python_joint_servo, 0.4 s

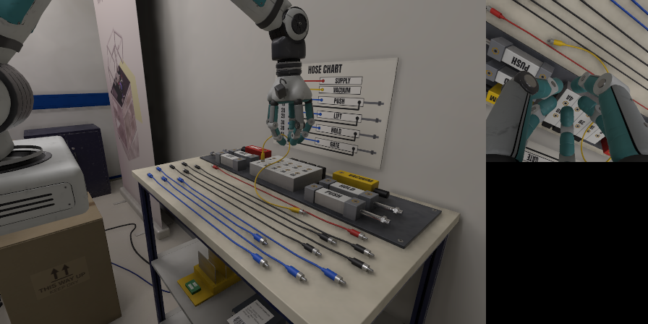R joints 12 26 95 -3 57 -78, 613 -126 185, 3 -5 -100, 37 93 -3, 28, tips 0 -22 146, 21 -7 147, 13 18 146, -13 18 146, -20 -7 147. Torso joints 720. Base. Camera 130 -552 324, 59 75 -30, 79 -62 -1
arm.servo_j([0.207, 0.447, 1.654, -0.049, 1.003, -1.368])
arm.gripper.move(0.028)
arm.move_thumb(0.000, -0.022, 0.146)
arm.move_index(0.021, -0.007, 0.147)
arm.move_middle(0.013, 0.018, 0.146)
arm.move_ring(-0.013, 0.018, 0.146)
arm.move_little(-0.020, -0.007, 0.147)
torso.move(0.720)
base.move(0.000, 0.000, 0.000)

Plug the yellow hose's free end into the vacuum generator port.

arm.servo_j([0.193, 0.523, 1.789, -0.226, 0.740, -1.705])
arm.move_index(0.020, -0.006, 0.146)
arm.move_ring(-0.014, 0.019, 0.146)
arm.move_little(-0.020, -0.006, 0.146)
